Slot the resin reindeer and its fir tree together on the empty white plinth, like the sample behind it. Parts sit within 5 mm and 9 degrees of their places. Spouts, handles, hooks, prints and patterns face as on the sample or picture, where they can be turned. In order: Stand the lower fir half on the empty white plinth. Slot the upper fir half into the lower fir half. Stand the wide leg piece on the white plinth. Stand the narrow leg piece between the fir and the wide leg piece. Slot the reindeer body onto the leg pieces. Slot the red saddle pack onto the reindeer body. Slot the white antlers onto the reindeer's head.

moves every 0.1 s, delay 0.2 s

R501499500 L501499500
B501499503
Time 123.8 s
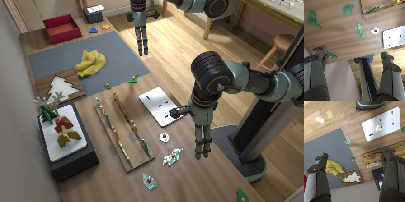C550 R488626437500600500522500403126t500425646i512574647m488574647e562589453 L532631327500600500478500597126t500575645i512426647m488426647e606598344

B502498512
B505496525
B507494537
B510492548
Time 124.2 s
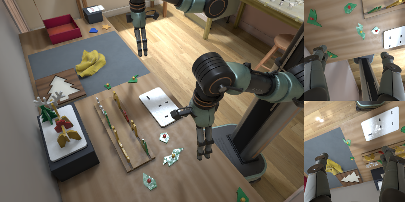C550 R486626434500600500525500403126t500425646i512574647m488574647e561589453 L534630325500600500476500597126t500575645i512426647m488426647e606598344

B511490559
B513489567
B515488574
B516488577
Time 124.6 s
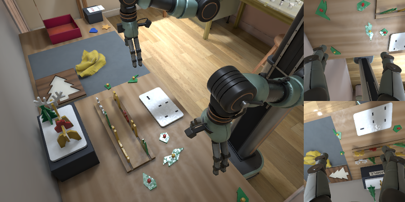C550 R479626414501600500538500408126t500425646i512574647m488574647e551589445 L541631313500600500462500592126t500575645i512426647m488426647e610597343

B516488581
B516487583
B517487582
B516488576
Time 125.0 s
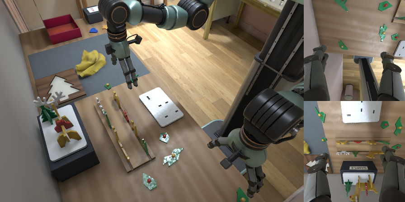C550 R474626383501600500558500419126t500425646i512574647m488574647e538589429 L557630298500600500442500581126t500575645i512426647m488426647e617598342

B514489571
B512490565
B511491556
B509493544
